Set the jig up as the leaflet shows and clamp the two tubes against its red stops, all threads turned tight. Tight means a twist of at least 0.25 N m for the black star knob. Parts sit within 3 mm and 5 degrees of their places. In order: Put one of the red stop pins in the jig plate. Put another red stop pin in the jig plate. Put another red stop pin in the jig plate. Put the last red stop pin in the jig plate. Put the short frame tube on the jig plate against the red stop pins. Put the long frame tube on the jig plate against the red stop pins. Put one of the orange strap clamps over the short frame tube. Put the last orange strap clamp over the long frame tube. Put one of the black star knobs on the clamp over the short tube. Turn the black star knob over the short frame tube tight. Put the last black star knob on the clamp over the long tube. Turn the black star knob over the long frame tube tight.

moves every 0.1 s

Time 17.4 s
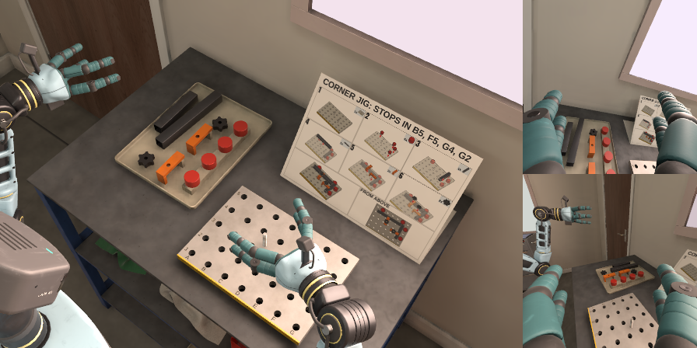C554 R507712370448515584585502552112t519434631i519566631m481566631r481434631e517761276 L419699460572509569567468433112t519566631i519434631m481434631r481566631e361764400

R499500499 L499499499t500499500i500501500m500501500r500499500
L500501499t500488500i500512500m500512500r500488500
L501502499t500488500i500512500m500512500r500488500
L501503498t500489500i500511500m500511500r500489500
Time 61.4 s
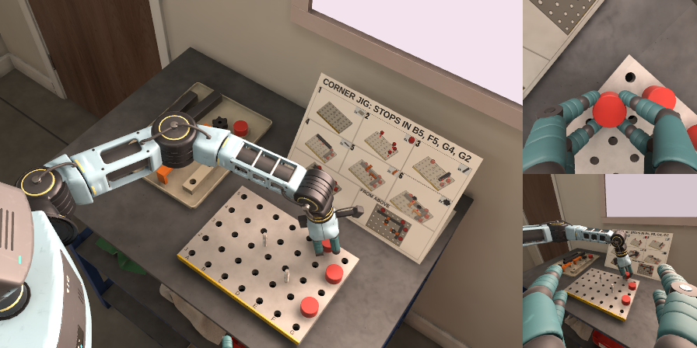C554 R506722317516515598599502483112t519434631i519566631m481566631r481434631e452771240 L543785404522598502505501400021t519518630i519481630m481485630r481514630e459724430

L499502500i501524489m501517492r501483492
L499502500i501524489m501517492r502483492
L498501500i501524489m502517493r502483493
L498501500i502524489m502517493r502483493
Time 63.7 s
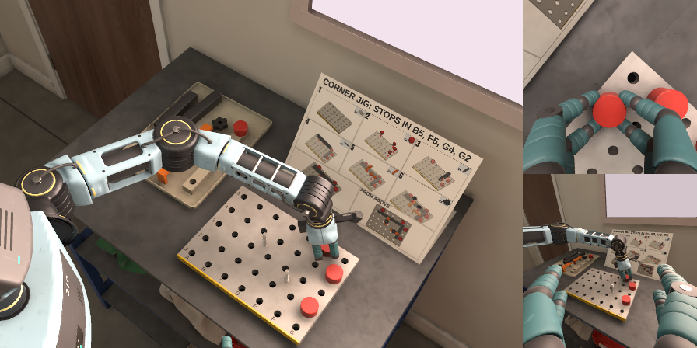C554 R506722317516515598599502483112t519434631i519566631m481566631r481434631e452771240 L543790404521598502505501400023t519519630i519480630m481484630r481515630e460726429

Lt500503500i500497500m500497500r500503500
L499499500t500505500i500496500m500495500r500505500
L499497500t499511500i500490500m500487500r500514500
L499493500i500490500m500486500r500516500
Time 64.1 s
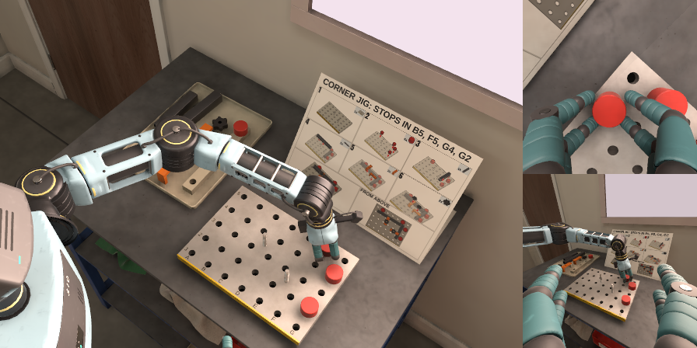C554 R506722317516515598599502483112t519434631i519566631m481566631r481434631e452771240 L543790403521598502505501400039t519527630i519473631m481476630r481524630e460726429

L499484500t499505501i500495501m500491501r500510501
L497476503m500497501r500503501
L489472516500495500500i500501500
L480473532500489501500
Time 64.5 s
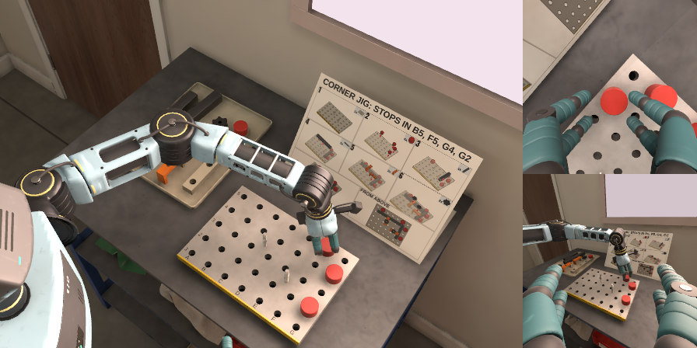C554 R506722317516515598599502483112t519434631i519566631m481566631r481434631e452771240 L542783405522598502506501400044t518530631i519469631m481470631r481530631e458723431

L471480549500485501500
L465488560500483500500
L462494565500482500500
L461497566500482500500
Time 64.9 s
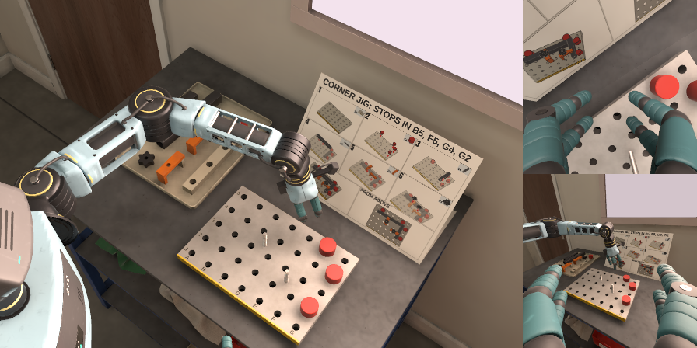C554 R506722317516515598599502483112t519434631i519566631m481566631r481434631e452771240 L530777427521597507529501404044t518530631i519470631m481470631r481530631e446721445

L461499566501483500500
L461500566501483500500
L460501566501484500500
L460501566501484500500
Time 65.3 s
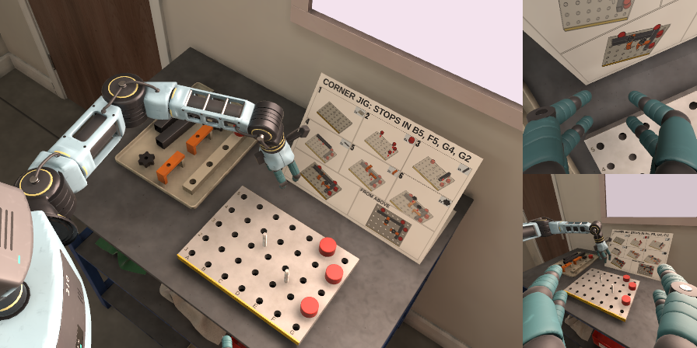C554 R506722317516515598599502483112t519434631i519566631m481566631r481434631e452771240 L516777451520597512547501412044t518530631i519470631m481470631r481530631e431721455

L461502566501484500500e462499513
L461502565501483499500
L462502565501483498500
L462503564501484498500
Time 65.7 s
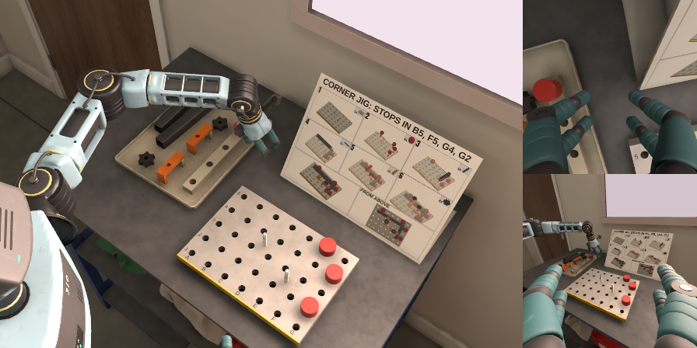C554 R506722317516515598599502483112t519434631i519566631m481566631r481434631e452771240 L503778475519597516564500424044t518530631i519470631m481470631r481530631e417721460

L464504560501485499500
L467504554501486499500
L473505542501488499500
L480505531501492499500
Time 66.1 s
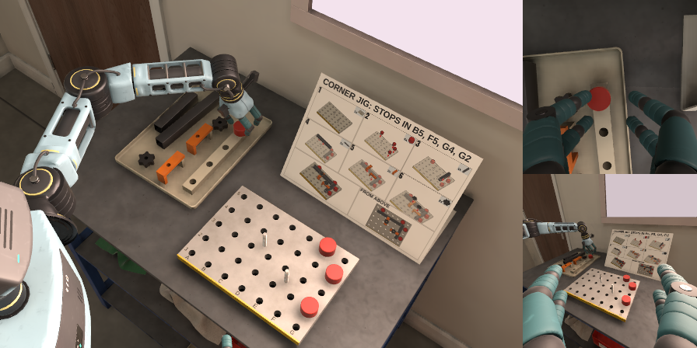C554 R506722318516515598599502483112t519434631i519566631m481566631r481434631e452771240 L492780494517597519576499435044t518530631i519470631m481470631r481530631e409722461

L489503517501496499500
hold
L498499500501499500500
hold
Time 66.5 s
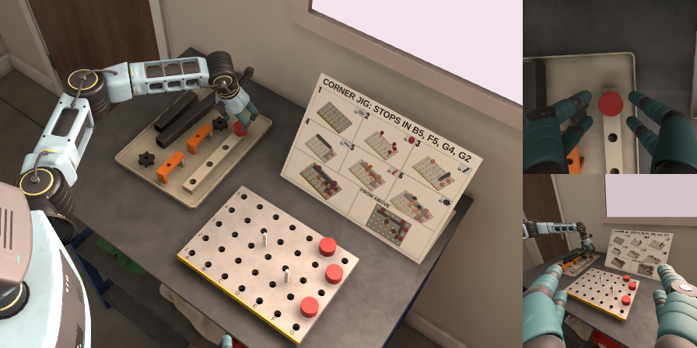C554 R506722318516515598599502483112t519434631i519566631m481566631r481434631e452771240 L490781497517596520578499437044t518530631i519470631m481470631r481530631e408723462

hold
L500505499t500499500i500501500m500502500r500499500
L500512498t500495499i500507499m500507499r500493499
L500518498t500499500i500501500m500501500r500499500
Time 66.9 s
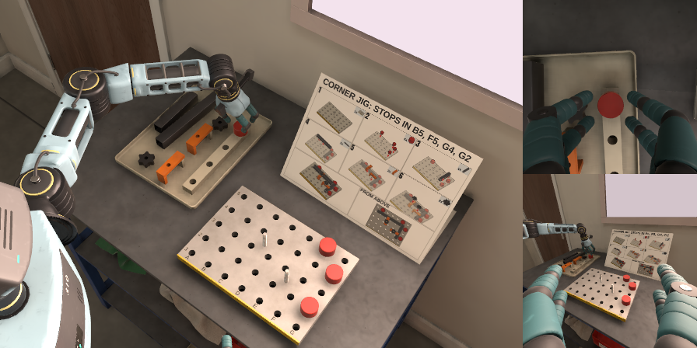C554 R506722318516515598599502483112t519434631i519566631m481566631r481434631e452771240 L490784497517596521578500437038t518527631i519473631m481473631r481527631e408723462

L500519498
L499518498t500501500i500498500m500498500r500502500
L499515499i500499500
L499509499501500499500
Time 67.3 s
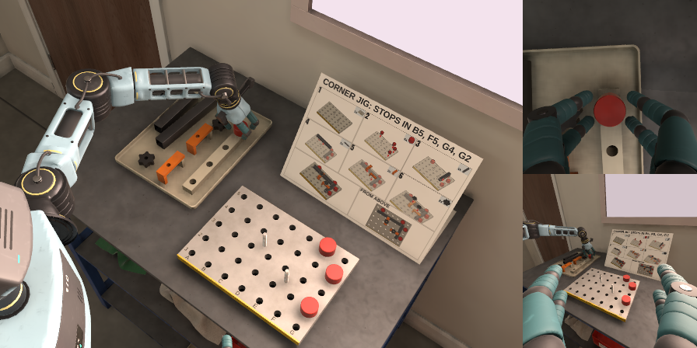C554 R506722318516515598599502483112t519434631i519566631m481566631r481434631e452771240 L491790497517596521578500437040t518528631i519472631m481472631r481528631e409724461

hold
hold
hold
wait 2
L499500499t500495500i500504500m500505500r500495500
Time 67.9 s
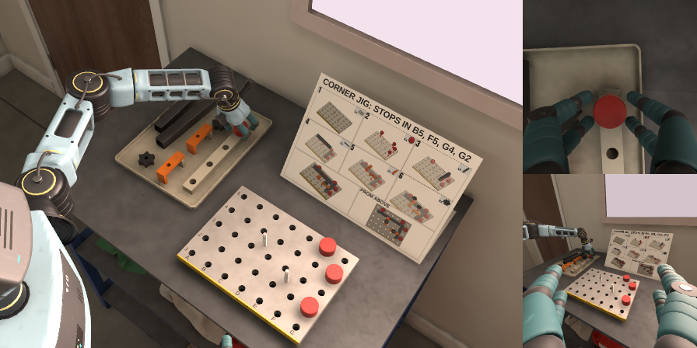C554 R506722318516515598599502483112t519434631i519566631m481566631r481434631e452771240 L491791497518596522578500437040t518528631i519472631m481472631r481528631e409724461

hold
L499500499t500495500i500504500m500505500r500495500
Lt500495500i500504500m500505500r500495500
Lt500495500i500504500m500505500r500495500
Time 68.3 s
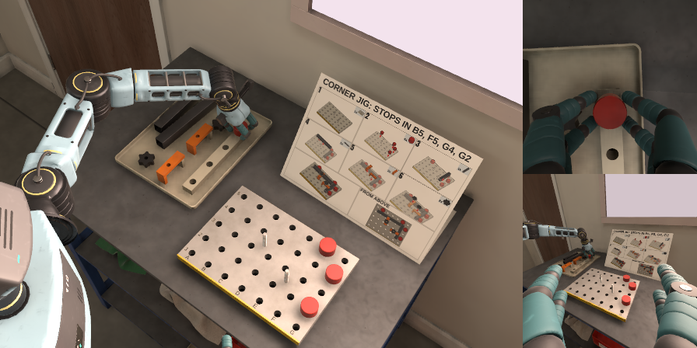C554 R506722318516515598599502483112t519434631i519566631m481566631r481434631e452771240 L491791497518596522578500437028t518521631i519477631m481478631r481522631e409724461

Lt500495500i500504500m500505500r500495500
Lt500501500i500504500m500505500r500495500
Lt500501500i500504500m500499500r500501500
Lt500495498i500504499m500506498r500495498
L499498499t500489497i500511497m500513496r500487496
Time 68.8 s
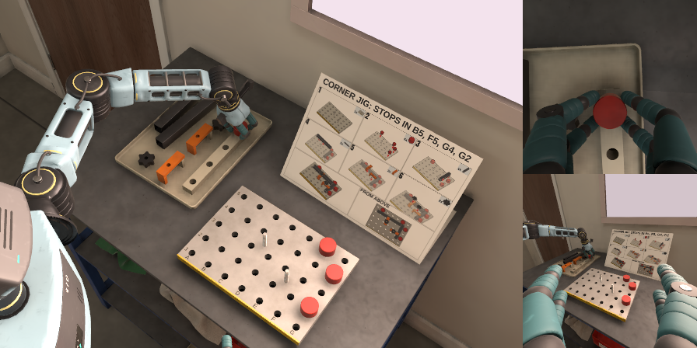C554 R506722318516515598599502483112t519434631i519566631m481566631r481434631e452771240 L490791497518596522578500437024t518520631i519480631m481480631r481520631e409724461

L499491499t500487495i500516494m500518493r500482493
L499482499t500488496
L500474497500501500500i500517493m500519492r500484493
L501472493500502500500t500488496i500519492m500521491r500482493
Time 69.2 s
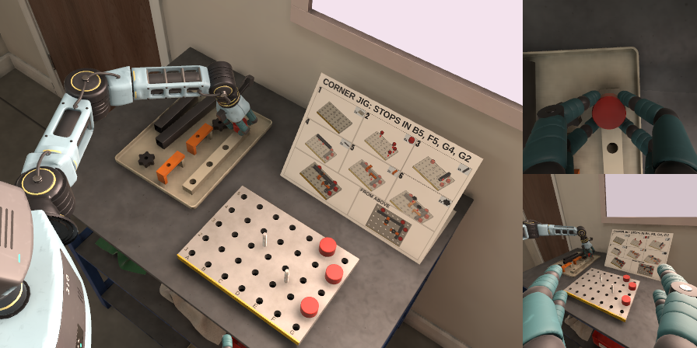C554 R506722318516515598599502483112t519434631i519566631m481566631r481434631e452771240 L490788497518596521578500437020t519517630i519481631m481482631r481517630e408724462

L504475478499506501500t500486495i500522491m500523490r500480491
L508478462499510502500r500479491
L511485445499513502500
L513490435499515502500
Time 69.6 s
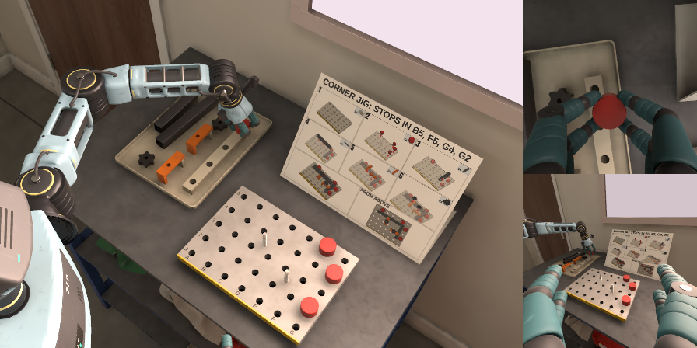C554 R506722318516515598599502483112t519434631i519566631m481566631r481434631e452771240 L493779486518596519571500429019t519516630i519482630m481482631r481516630e407723462

L514495429499515502500e509497500
Re500498501 L514498428498515502500e514496498
L515500427498515501500e519497496
L514502428498516501500e522499495
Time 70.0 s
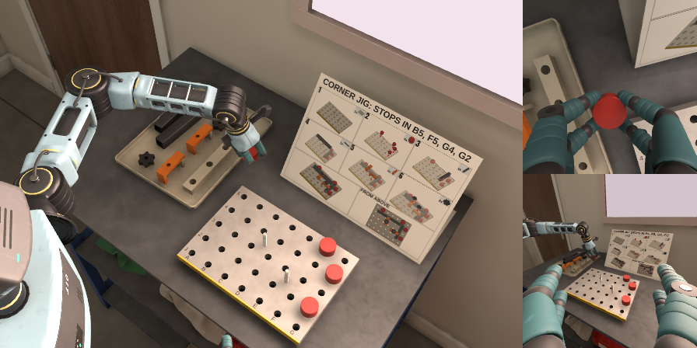C554 R506722318516515598599502483112t519434631i519566631m481566631r481434631e451770240 L498779461519597514557501418019t520516630i519482630m481483631r481516630e411722461

L513503432498515501500e525499495
L512504439498513501500e525500495
L509505452499510500500i501522490e520500495
L506505465499508500500e516501496
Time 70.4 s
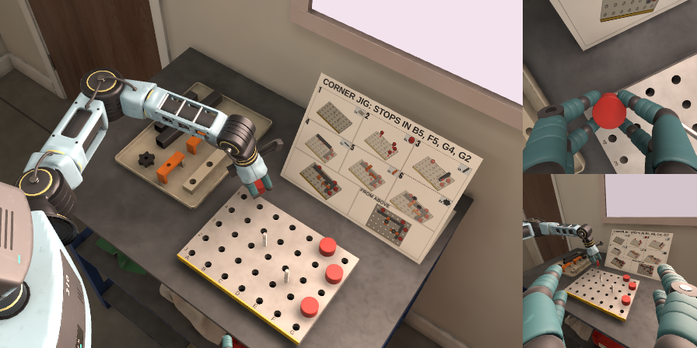C554 R506722317516515598599502483112t519434631i519566631m481566631r481434631e452771240 L503780439520597510542501409019t520516630i519482630m481483631r481516630e419722459

L503503481e510500497
L500501491
hold
hold
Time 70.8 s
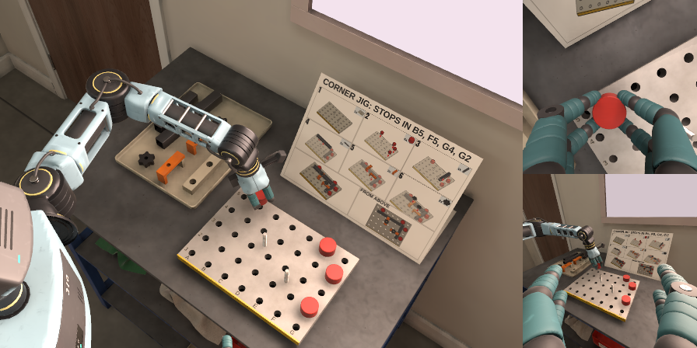C554 R506722317516515598599502483112t519434631i519566631m481566631r481434631e451771240 L504782434521597509539500408018t520516630i519482630m481483631r481516630e422722459

hold
L499501499499500501500
L500504499498500501500t499487495i501522490m501523490r501480491
L500505499498500501500
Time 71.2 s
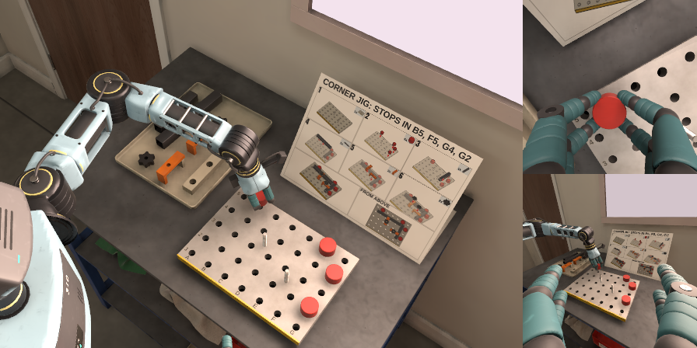C554 R506722317516515598599502483112t519434631i519566631m481566631r481434631e451771240 L504783434520598507539499408018t519516630i519482630m481483631r481516630e422722459

L499505499
L499504499
L499504499i501522490m501523490r501480491
L499504499i501522490m501523490r501480491
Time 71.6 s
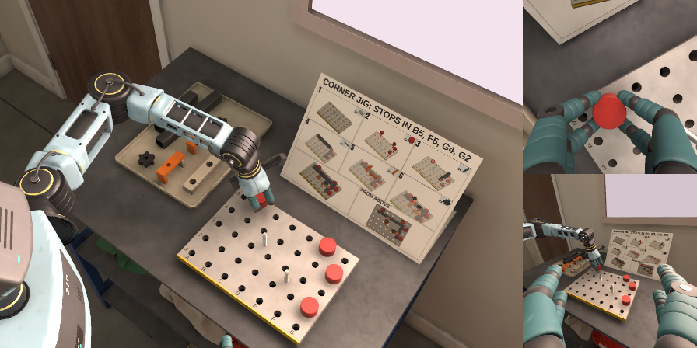C554 R506722317516515598599502483112t519434631i519566631m481566631r481434631e451771240 L504785434519598506539498408018t519516630i519482630m481483631r481516630e422722459

L499504500i501522490m501523490r501480491
L498503500i501522490m501523490r501480491
Li501522490m501523489r501480491
Li501522490m501523489r501480491
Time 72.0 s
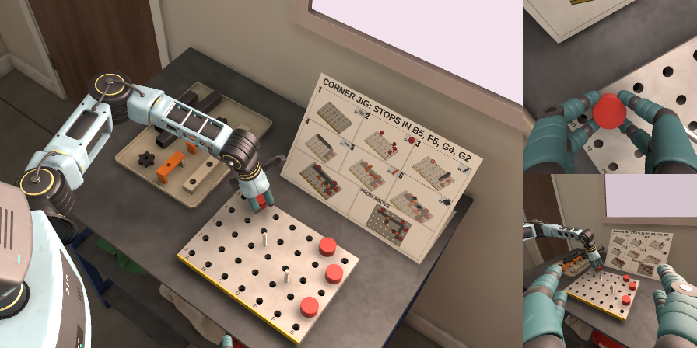C554 R506722317516515598599502483112t519434631i519566631m481566631r481434631e452771240 L504786434519598506539498408018t519516630i519482630m481483631r481516630e422723459

L499498499i502522490m502523489r502480491
Li502522490m502523489r502480491
Li502522490m502523489r502480491
Li502522490m502523489r502480491
L499501499t498487495i502522490m502523489r502480491
L499504499i502522490m502523489r502480491
L499507499i502522490m502523489r502480491
L499508499i502522490m502523489r502480491
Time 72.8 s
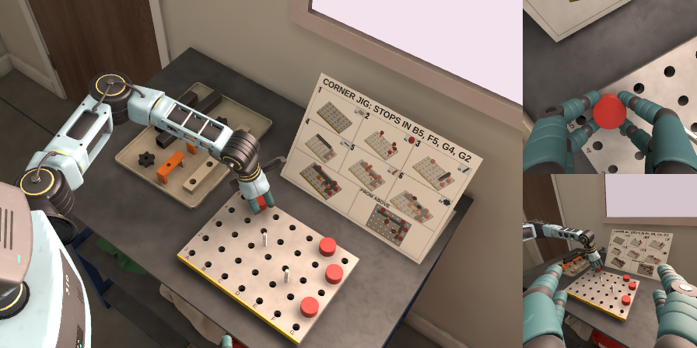C554 R506722317516515598599502483112t519434631i519566631m481566631r481434631e451771240 L504788434519598506539498408019t519517630i519482630m481483631r481516630e422723458

L499507499i502522490m502523489r502480491
Li502522490m502523489r502480491
Li502522490m502523489r502480491
Li502522490m502523489r502480491
Li502522490m502523489r502480491
Li502522490m502523489r502480491
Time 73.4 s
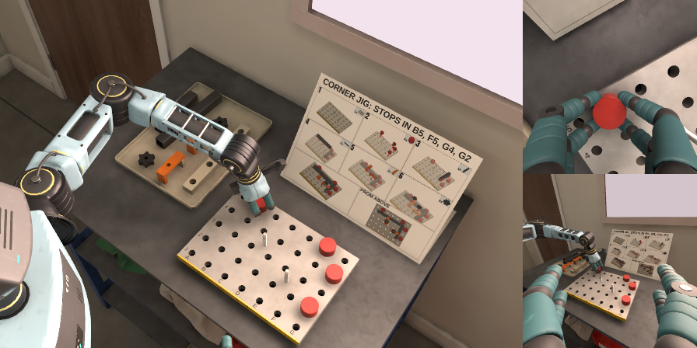C554 R506722317516515598599502483112t519434631i519566631m481566631r481434631e451771240 L504790434519598507539499408018t519517630i519482630m481483631r481516630e423724458

L499500500t500493498i501511496m501512496r501490497
Lt500499500i500499500m500499500r500499500
L499499500t500502500i500498500m500498500r500502500
Lt500504500i500496500m500496500r500504500
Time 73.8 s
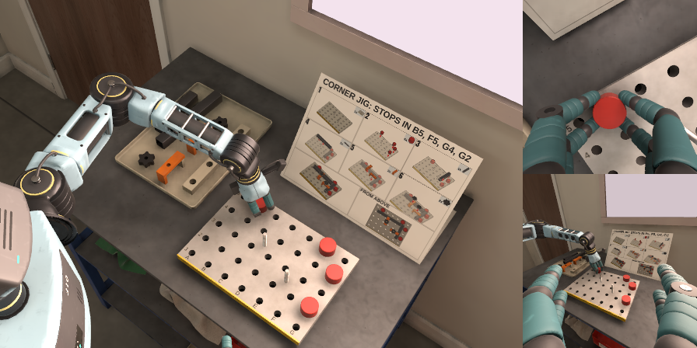C554 R506722317516515598599502483112t519434631i519566631m481566631r481434631e451771240 L504790434519598507539499408022t519518631i519480630m481481631r481518631e423724458

L499497500t499511500i500490500m500489500r500511500
L499495500t499512500i500488500m500488500r500512500
L499489499t500508500i500493500m500492500r500509500
L499481499t500502500i500498500m500497500r500503500
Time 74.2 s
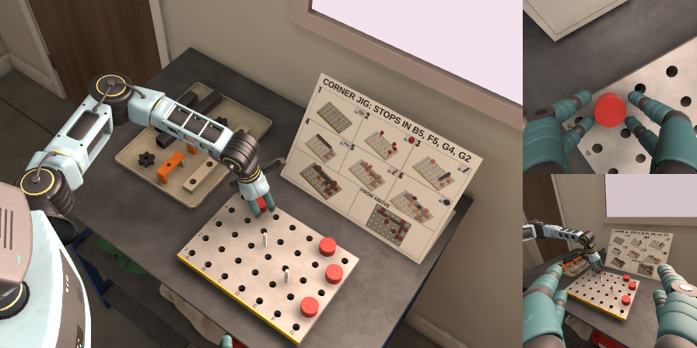C554 R506722317516515598599502483112t519434631i519566631m481566631r481434631e452771240 L504788434519598506539498408044t518530631i519470630m481470631r481529631e422724458

L494475507499498501500
L485473520498495503500
L474477536496492505500
L465485548495490506500
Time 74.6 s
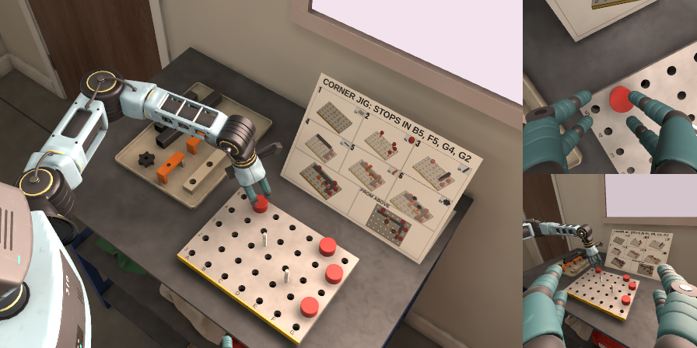C554 R506722317516515598599502483112t519434631i519566631m481566631r481434631e451771240 L501781438517598506542498409043t518530631i519470630m481470631r481530631e417722460

L459493556495489507500
L457499559496489508500
L457501560496489508500
L457502559497489507500
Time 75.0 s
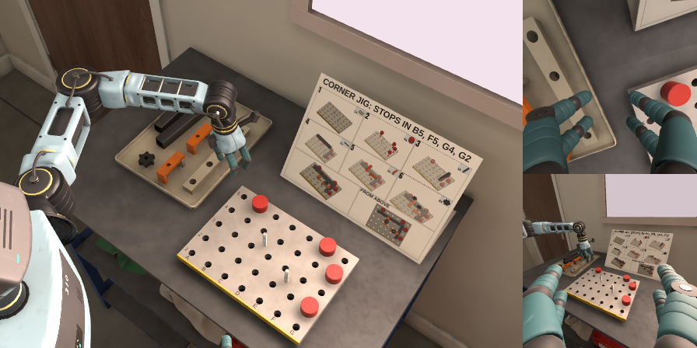C554 R506722318516515598599502483112t519434631i519566631m481566631r481434631e452771240 L485778460508600501555496417043t518530631i519470630m481470631r481530631e404722462

L456503559497489507500
L456504559497490507500
L456504559498490507500
L456504560498490507500
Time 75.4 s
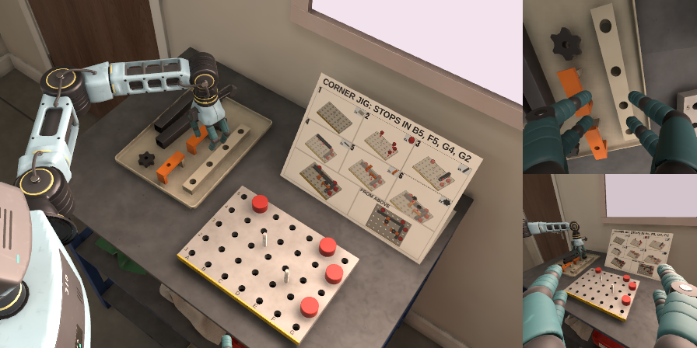C554 R506722318516515598599502483112t519434631i519566631m481566631r481434631e452771240 L470780482500600497566498425043t518530631i519470630m481470631r481530631e396722462

L457505559498489508500
L456506559498489508500
L458506557499490508500
L461506552500491507500
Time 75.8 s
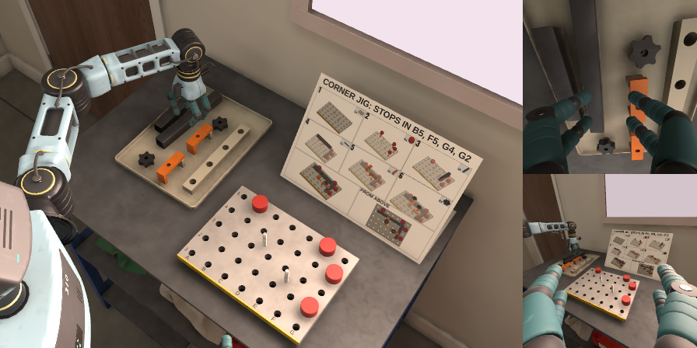C554 R506722318516515598599502483112t519434631i519566631m481566631r481434631e452771240 L455782503491599492575501434043t518530631i519470630m481470631r481530631e398723462

L468506543500492506500
L475506533501494505500
L484505521
L492502510
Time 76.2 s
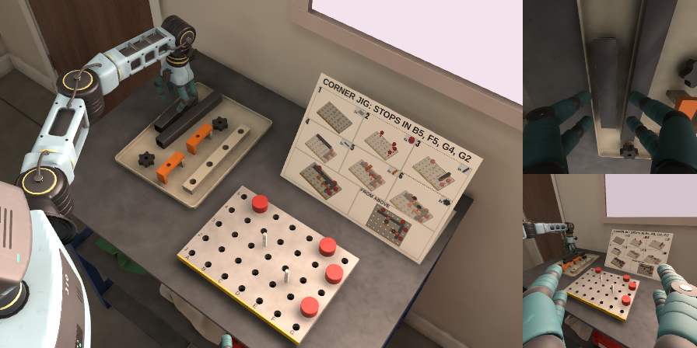C554 R506722318516515598599502483112t519434631i519566631m481566631r481434631e452771240 L445784517486599490580505440043t518530631i519470630m481470631r481530631e405724462

hold
L499499500501500501500
hold
hold
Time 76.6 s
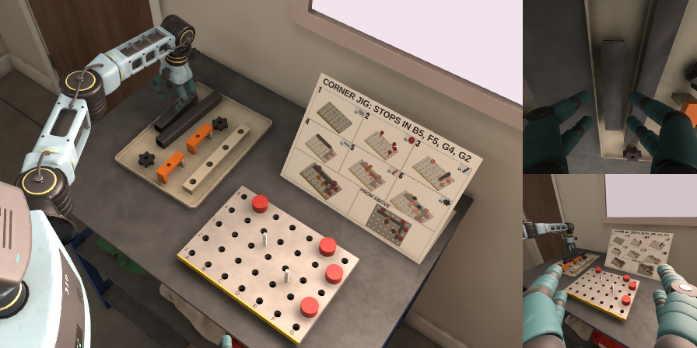C554 R506722318516515598599502483112t519434631i519566631m481566631r481434631e452771240 L444784518485599491580506440043t518530631i519470630m481470631r481530631e406724462

hold
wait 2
L499500498
hold
hold
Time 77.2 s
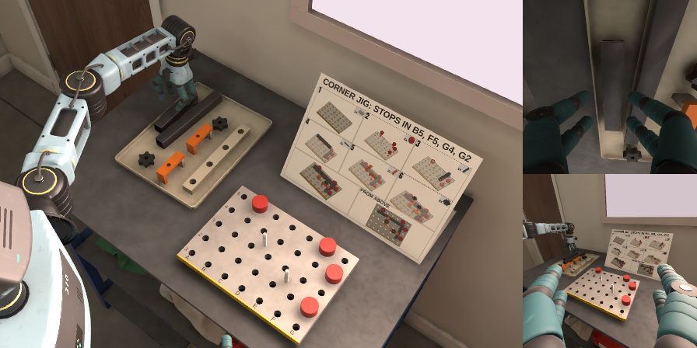C554 R506722318516515598599502483112t519434631i519566631m481566631r481434631e452771240 L445785518485598491580507440043t518530631i519470630m481470631r481530631e406724462

hold
L499507499500499500500t500497500i500503500m500504500r500497500
L499514500500498500500t500496500i500506500m500507499r500494499
L499517500t500498500i500503500m500503500r500497500
L499515500t500495499i500508499m500508499r500492499
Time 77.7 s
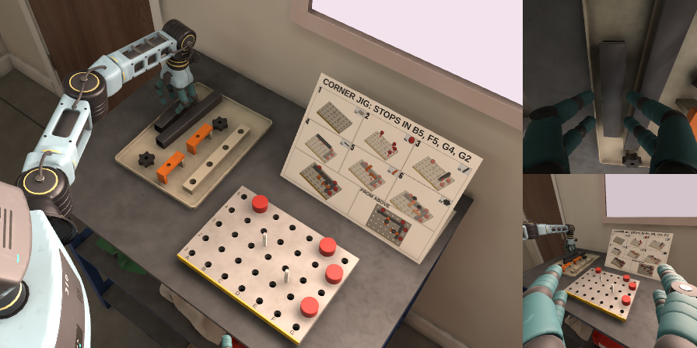C554 R506722318516515598599502483112t519434631i519566631m481566631r481434631e452771240 L445789518485598491581507442036t518527631i519474630m481474631r481526631e408725462

L500511499t500500501i500499501m500499501r500501501
L500508497t500501501
L500508497i500497501
L500508498t500501500m500498500
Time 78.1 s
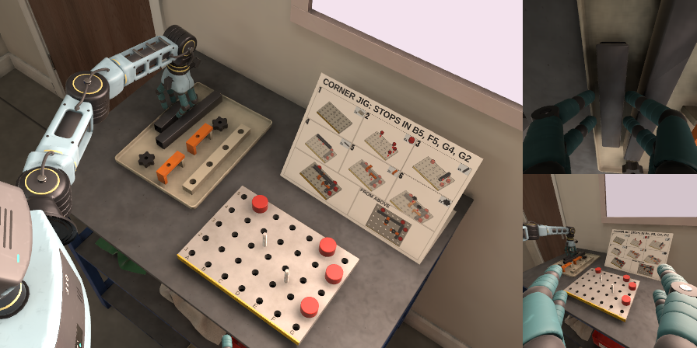C554 R506722318516515598599502483112t519434631i519566631m481566631r481434631e452771240 L445793518485598491581507442035t518525631i519474631m481474631r481525631e408726461

Lr500501500
hold
Lt500503500r500502500
hold
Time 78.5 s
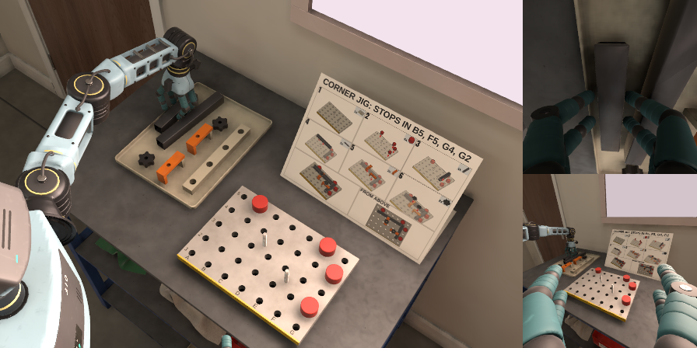C554 R506722318516515598599502483112t519434631i519566631m481566631r481434631e452771240 L445794518486599491581506442035t518525631i519474631m481473631r481525631e409726461

Lr500502500
Lr500502500
Lt500497500i500505500m500505500r500496500
L500501499t500496500
L500502499t500496500m500505500r500495500
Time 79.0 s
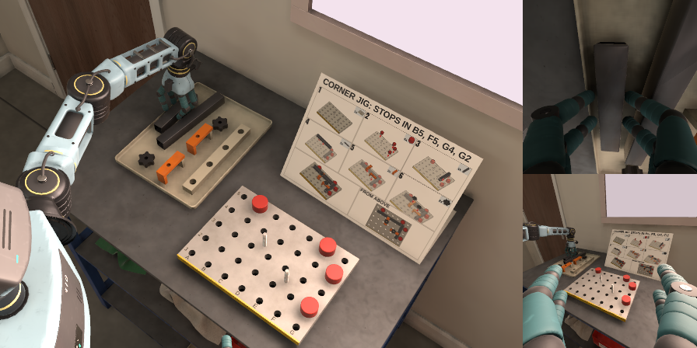C554 R506722317516515598599502483112t519434631i519566631m481566631r481434631e452771240 L445794518485599491581507442034t518524631i519474631m481477631r481524631e409726461

Lt500496500i500506500m500505500r500495500
Lt500496500i500506500m500501500r500495500
Lt500501500i500501499m500502499r500499499
Lt500492497i500514495m500515495r500486495
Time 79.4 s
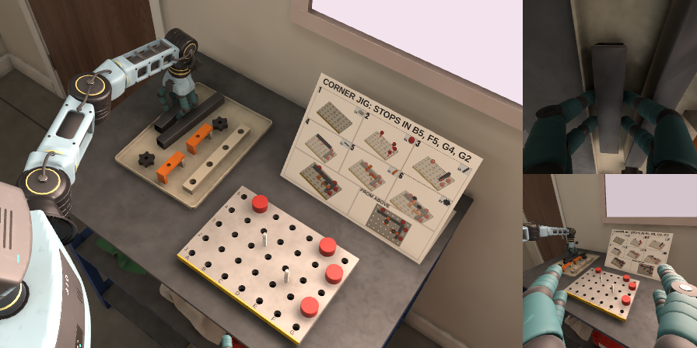C554 R506722318516515598599502483112t519434631i519566631m481566631r481434631e452771240 L445795517485598491581507442028t518522631i519478631m481478631r481521631e409727461

Lt500483493i500527488m500528488r500474488
Lt500477490i500534482m500535482r500466482
Li500533483
L499497499t500479491r500467483
L499489499
